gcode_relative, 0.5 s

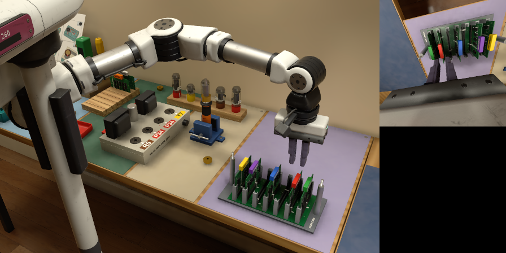R 386 -597 153, 1 -4 -100, 21 98 -3, 15. Base. Camera -398 -576 751, 80 25 -55, 27 -96 -4

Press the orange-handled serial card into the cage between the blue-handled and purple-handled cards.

G91 G1 X72.4 Y119.0 Z13.6 A-16.2 B-5.2 C10.6 S14.6
